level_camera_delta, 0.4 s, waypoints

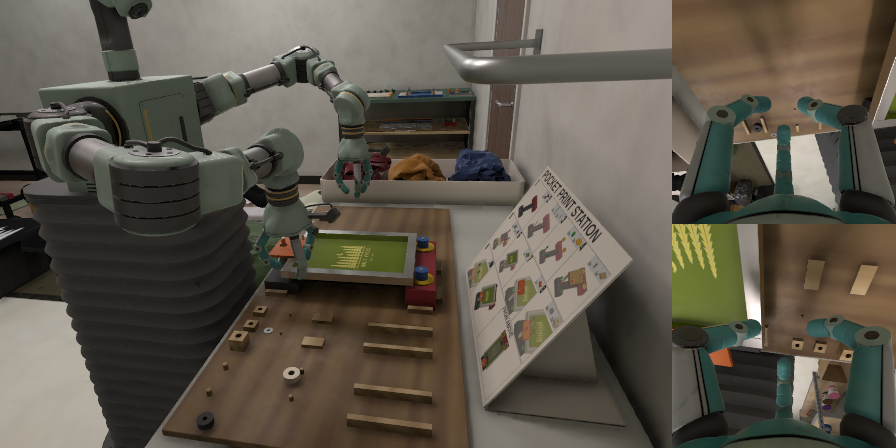R -107 406 753, 3 99 10, -61 10 -79, 56, tips 0 -36 139, 31 18 138, -30 17 137. L 33 380 1140, 0 100 0, 14 0 -99, 36, tips 0 26 146, 22 -13 147, -22 -13 146. Base. Camera 521, -2 39 92, 100 6 0

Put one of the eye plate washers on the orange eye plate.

R455545435491583508477t500510494i489494494m511494495 L500500499500500500501t500500500i500500500m500500500 B500500500
